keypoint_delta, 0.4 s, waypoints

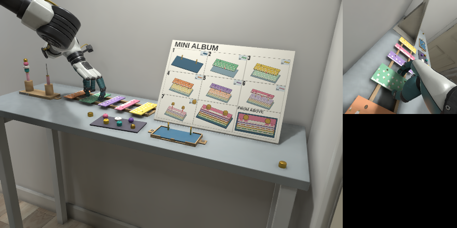R -301 362 1116, 0 100 0, 89 0 -46, 51, tips 15 17 124, 23 83 126, 6 84 125, -10 40 65, -21 39 58. Base. Camera 390, 2 36 93, 100 -4 0

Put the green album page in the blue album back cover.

R500507499485500508517500492t499488501i500506500m500504501r500500501l500500501 B500500500
